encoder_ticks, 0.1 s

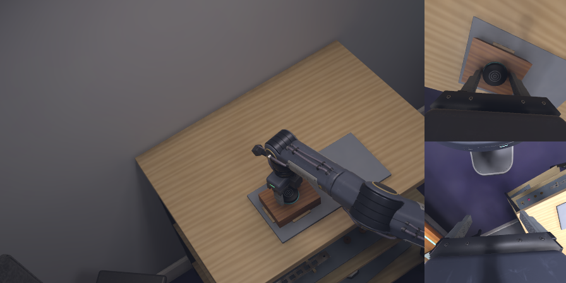R joints -24 27 25 90 -24 82 55, 377 9 252, 0 0 -100, 0 100 0, 110. L joints 60 47 33 50 -40 77 -172, 437 652 67, 0 0 -100, 66 -75 0, 66. Torso joints 515. Camera -468 697 1563, 60 8 -80, -10 -98 -18
1772,2352,2329,3074,1771,2979,2675,110,2735,2578,2426,2616,1592,2923,88,66,515

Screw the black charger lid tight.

1772,2352,2329,3074,1771,2978,2675,110,2734,2576,2426,2613,1592,2928,87,90,515
